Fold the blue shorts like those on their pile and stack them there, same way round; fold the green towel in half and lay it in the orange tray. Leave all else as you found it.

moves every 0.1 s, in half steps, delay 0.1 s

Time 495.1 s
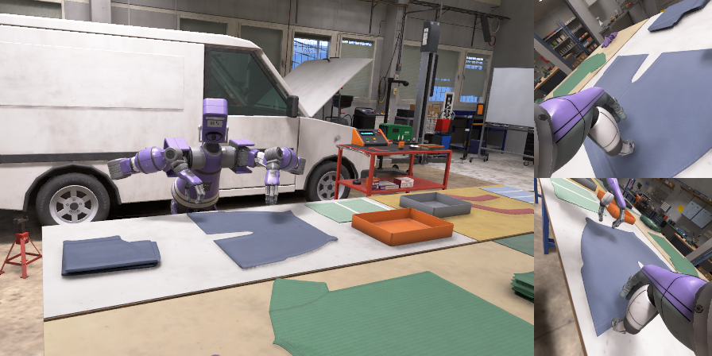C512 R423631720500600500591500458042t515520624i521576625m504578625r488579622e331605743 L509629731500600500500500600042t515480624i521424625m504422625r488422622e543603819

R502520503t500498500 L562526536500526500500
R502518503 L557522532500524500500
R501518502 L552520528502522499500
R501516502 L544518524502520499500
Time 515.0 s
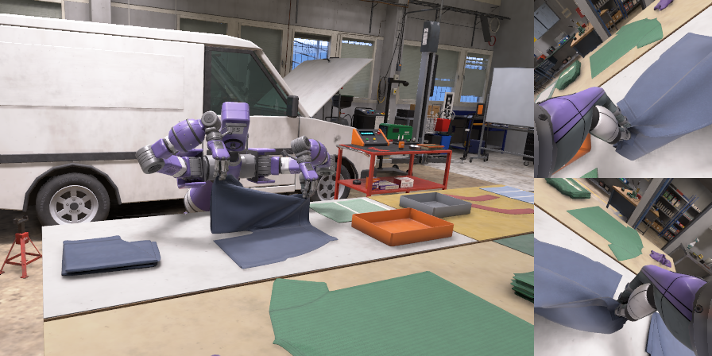C512 R461588656497600505542506409000t516540625i521554626m508554627r489542619e386578675 L546613702495599509450490586000t514463625i522449626m503449627r488453622e576593778

R539524423504528505500 L522512456512468499500
R537528427504528505500 L521514459512468499500e484486449
R535532431501526504500 L520516460512470499500e484474459
R534538432501526504500 L519520463512470499500e483472461
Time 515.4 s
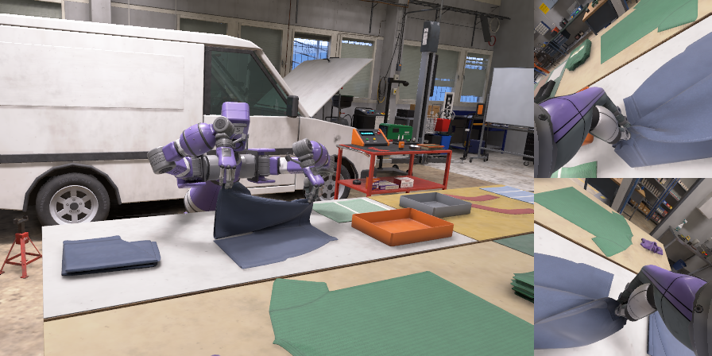C512 R469593641496599509523510403000t516540625i521554626m508554627r489542619e398578671 L551616693491598517431482570000t514463625i522449626m503449627r488453622e573591766

R535542433501526504500 L519522463512472499500
R534548436501524504500 L519526463510472497500
R531552439501522504500 L518528464510474497500
R530554440501520504500 L517530467510476497500
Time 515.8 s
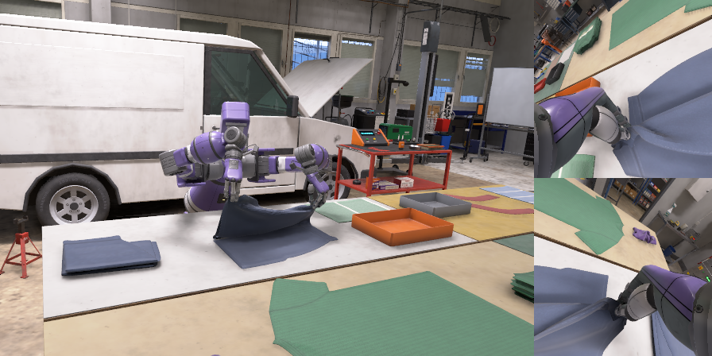C512 R476602627494599512505512401000t516540625i521554626m508554627r489542619e410579670 L555621686488597523418477553000t514463625i522449626m503449627r488453622e569587757

R528556444501520504500 L517530469508478497500
R527562447501518504500 L515532471508480497500
R525564451500516503500e532516499 L514534472508484497500e476460475
R523566455500514503500e554520504 L513536475506486498500
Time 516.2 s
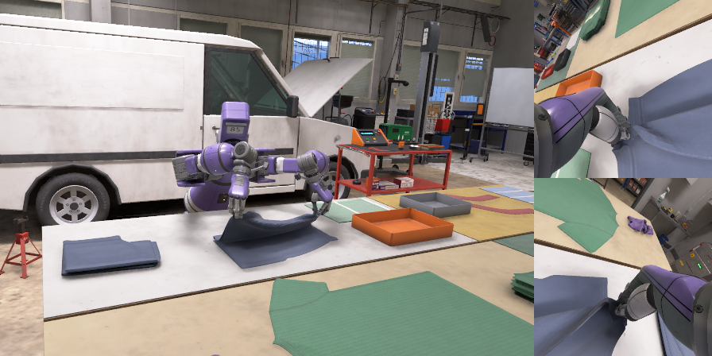C512 R482614616493599514491513401000t516540625i521554626m508554627r489542619e422583669 L558628679486595528411475538000t514462625i522449626m503449627r488453622e564589748

R518560461500512503500e554524504 L514528479503486498500
R520562467501508502500e549532505 L510536480503490498500
R515560471500506500500e541532504 L508532484503492498500
R512560476498504501500 L506532488
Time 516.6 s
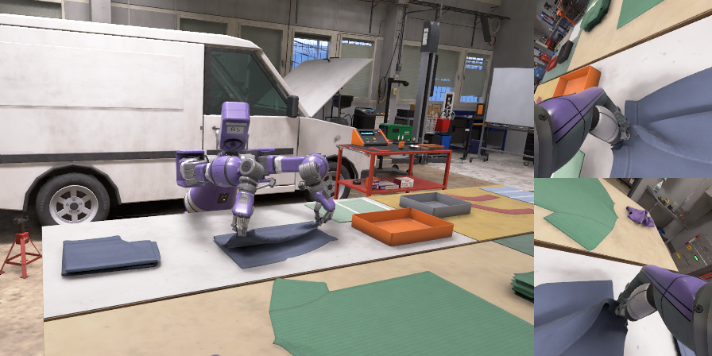C512 R486627608492598516484514402000t516540625i521554626m508554627r489542619e433588670 L561635675485594529408476530000t514462625i522449626m503449627r488453622e560586743

R510556480498504501500 L506530488502496499500
R508550484 L504528492
R506542488 L502522493
R504532492 L502518496
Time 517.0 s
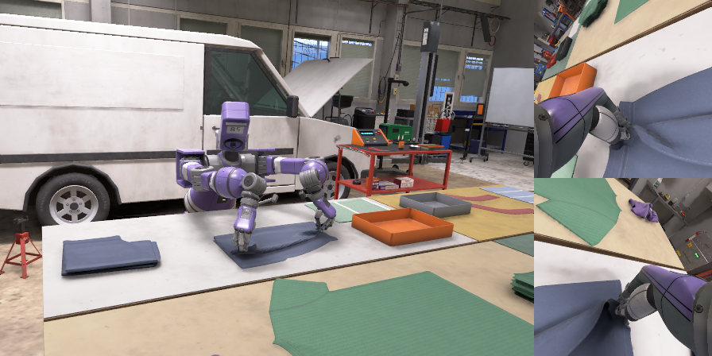C512 R488638604492598516481514403000t516540625i521554626m508554627r489542619e440594672 L562640673484594530407476527000t514462625i522449626m503449627r488453622e558589740

R504530495 L500516497
R502518496 L500510497
hold
hold
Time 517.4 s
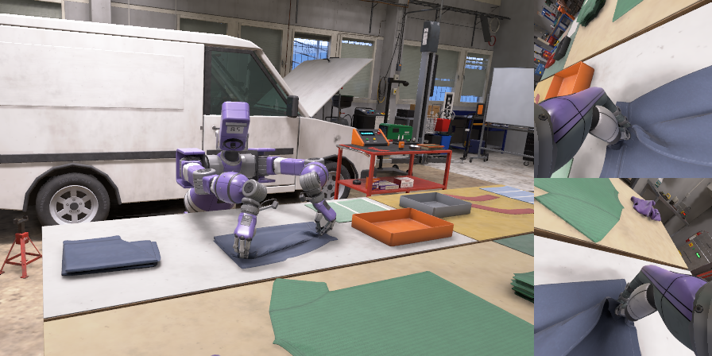C512 R488643603492598515482514403000t516540625i521554626m508555627r489542619e442597672 L562643672484594530407476527000t514462625i522448626m503449627r488453622e558591739

L500500500500498500500
hold
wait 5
R499500498t505542475 L502498499
R498500494t503531483i498481491m497488493r499506502 L506498498t505465482i497519491m502508494r499495500
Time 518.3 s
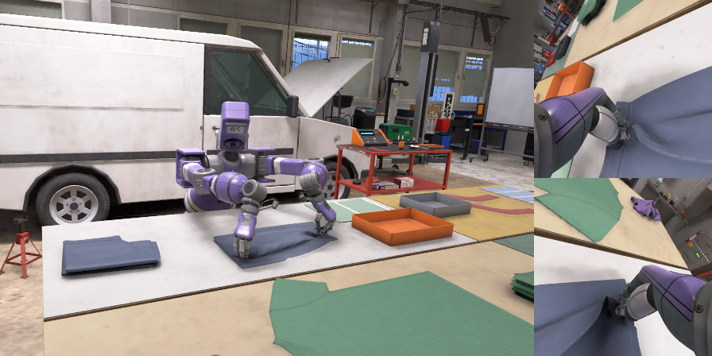C512 R488643603492598515482514403000t516540625i521554626m508555627r489542619e442597672 L562643672484594530407476526000t514462625i522448626m503449627r488453622e558591739

R500498493t500506496i499502499m497504498r499514503 L506498498t502491495i499499498m501493498r499482502
R500498493t499485500i499514499m497516499r498526504 L506500498t501512499i499483500m501482499r499479501
R500498493t499480500i499519500m499517499r499526501 L506498498t500518500i499481500r500480500
R498498494t499477501i500518499m499515498r501520500 L506498498t500521500i499480498m500484499r501489498
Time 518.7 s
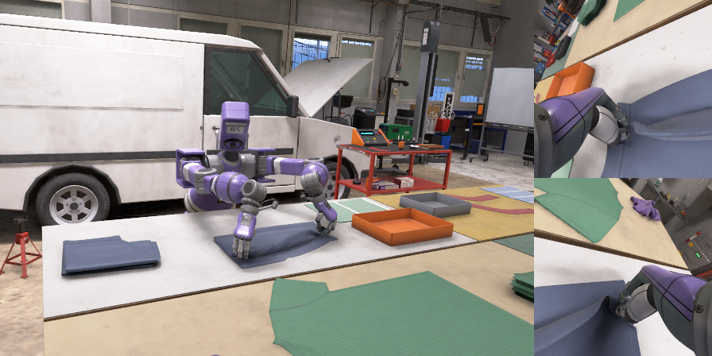C512 R488643602492598516481514403005t515539623i521558626m505561626r487555621e444597673 L563643672484594530407476526005t515462623i522443626m504441625r486438623e558591739

R499498496t500489500i500508499m499505499r501508499 L506498498t500510500i500491499m500493500
R498498494t500498500i500501499 L506498498t500502500i500498500m500497500
R500498493i500498500m500498500 L506498498i500502501
R500498493t500502500 L506498498
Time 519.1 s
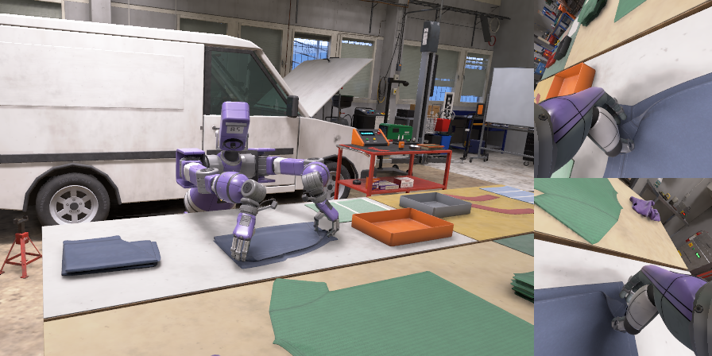C512 R488643601492598516481514403039t515519624i521574625m504573625r488573621e445596674 L564642671484594530407476526039t515480624i521426625m504427625r487427621e557591739

R500498493r500499500 L506498498
L506498498
R500500497
hold
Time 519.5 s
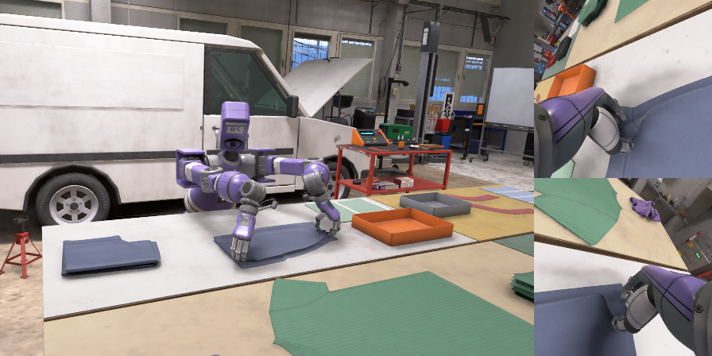C512 R488642600492598516481514403036t515521624i521572625m504572625r488573621e449596675 L566642671484594530407476526036t515479624i521428626m504428625r487427621e557591739

hold
hold
R500484500t500497500i500503500m500504500r500504500 L501486502t500502500i500497500m500497500r500497500
R500470500500502500500t500491500i500509500m500509500r500510500 L501470502500502500500t500508500i500491500m500492500r500492500
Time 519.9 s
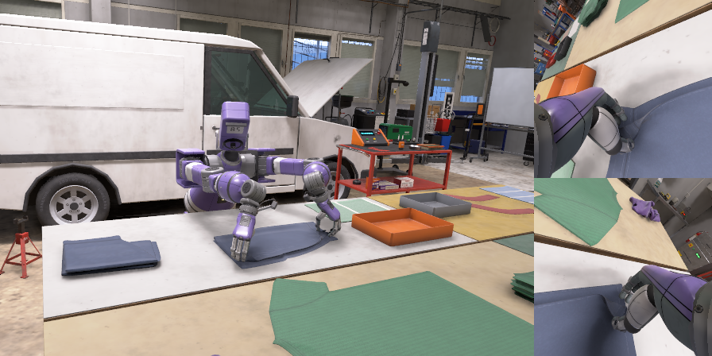C512 R488642599492598516481514403036t515521624i521572625m504572625r488572621e450596676 L566642671484594530407476526036t515479624i521428626m504428625r487427621e557591738

R500456500t500486500i500514500m500514500r500515500 L500454500498514501500t500514500i500486500m500487500r500487500
R501452504497502500500t500483500i500517500m500516500r500517500e504476502 L500452500495526504500t500517500i500483500m500484500r500483500
R505446514497504500500m500512500r500511500e466478485 L500448500494530502500t500513500m500488500
R511448527497504500500i500506500 L500448500494530502500m500493500
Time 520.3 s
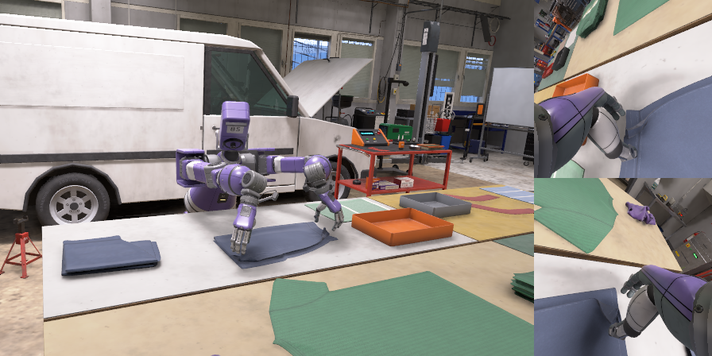C512 R488633600493599514480513403068t515506624i521589625m504588625r488590622e453591678 L566632671487595530411475538067t515494625i521411626m504412625r487411622e558587741

R514456542497504500500 L502452499494532502500e510474523
R519460548 L503460498494532505500
R520478553499504498500 L503478498494532505500
R524492555499504498500 L503492498492532503500
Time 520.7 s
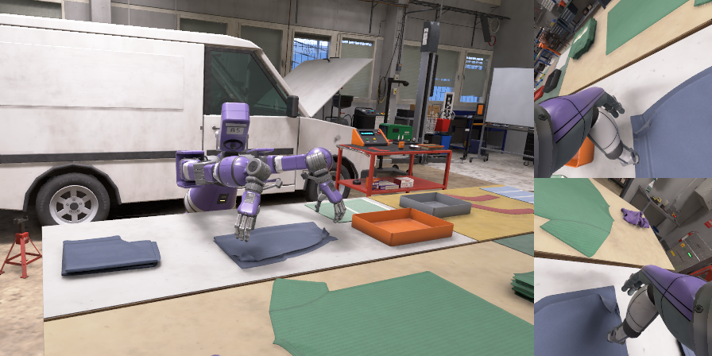C512 R491624608494599512478511403076t515501624i521592625m504592625r488592622e442588673 L566623670491596528422476558076t515499624i521408626m504408625r487407622e561582745

R525502559499504498500 L506502498494530502500
R527500562e488498497 L505502496495530504500
R527500565499504498500e492494499 L505500496494532505500
R528500569497504500500 L505500496492532503500
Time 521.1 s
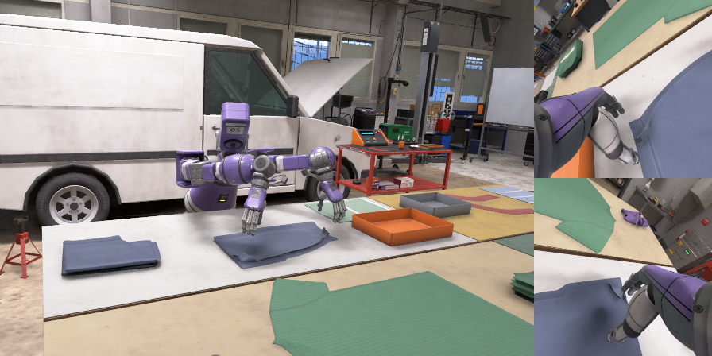C512 R497623623495599510475509404076t515501624i521592625m504592625r488592622e437588672 L568623670496597525441478578076t515499624i521408626m504408625r487407622e565584751

R529502571 L503502498492530503500
R532500571500502500500e509492506 L505500496495530504500
R531500574499504498500e513478508 L506500498495530504500
R533500576497504500500e516468511 L506500498492530503500
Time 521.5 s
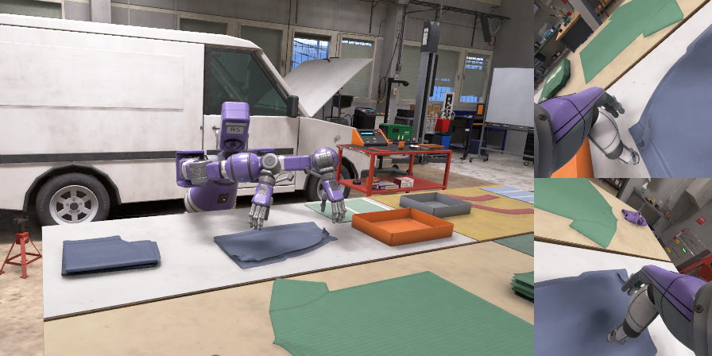C512 R503624636496600509473507404076t515501624i521592625m504592625r488592622e438588672 L569623669499598522458480588076t515499624i521408626m504408625r487407622e566585753

R531498577497504500500e522464516 L506500498492532503500
R533498576e525464519 L505500496494532502500
R531500574499504498500e523458523 L506498495494530502500
R531502577e531458527 L508502497494530505500
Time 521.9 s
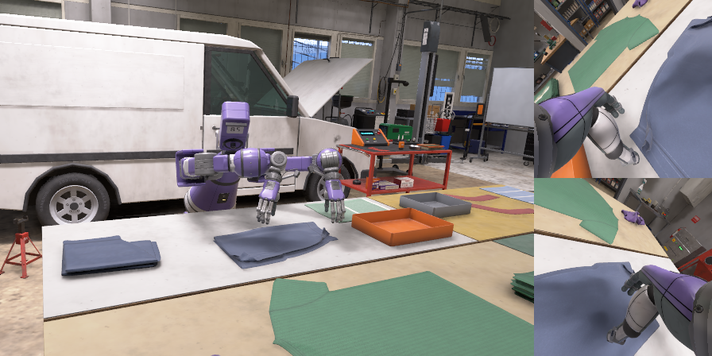C512 R509624652497600507471505405076t515501624i521592625m504592625r488592622e442580675 L570623668501598517479483596076t515499624i521408626m504408625r487407622e568587756

R533498576499504498500e533468527 L508498497494532505500
R531500574499504498500e536476528 L506502498494532502500
R529500571497504500500e536476531 L505500496494530502500
R528498567e535482529 L506500498492530503500
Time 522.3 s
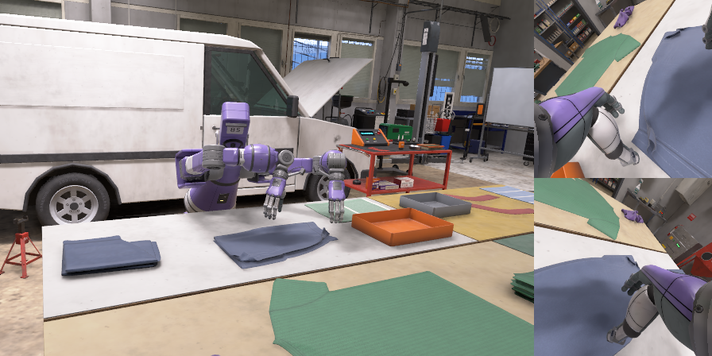C512 R516624668498600505468504405076t515501624i521592625m504592625r488592622e449573681 L571623667503599512503488599076t515499624i521408626m504408625r487407622e569590757

R528500567497502500500 L506500498494532505500
R528500564499504498500 L506500498495532504500
R526500561499504498500 L503502498494530502500
R522500556499504498500 L503500498494530502500
